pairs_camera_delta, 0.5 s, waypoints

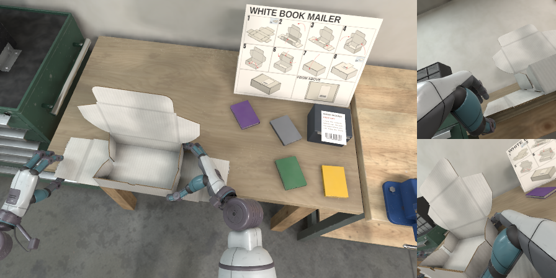R -100 99 848, -90 8 44, 15 -88 45, 119, tips 27 -26 144, 33 143 143, 8 144 147. L -471 95 856, 27 -33 90, -5 93 35, 52, tips 21 -22 154, 30 -95 155, 5 -94 154. Base. Camera 1698, 2 -46 -89

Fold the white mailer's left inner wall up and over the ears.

R: position x=-2 y=+4 z=+7 rotation rx=-1.1 ry=-0.1 rz=+0.2 thumb thumb_x=-5 thumb_y=+27 thumb_z=+8 index index_x=-3 index_y=-16 index_z=+6 middle middle_x=-3 middle_y=-13 middle_z=+3 | L: position x=+2 y=-43 z=-35 rotation rx=-6.3 ry=+12.0 rz=-9.4 grip=+8 thumb thumb_x=+1 thumb_y=+4 thumb_z=+0 index index_x=+0 index_y=-4 index_z=+0 middle middle_x=+0 middle_y=-4 middle_z=+1 | base forward=+0 left=+0 turn_left=+0.0
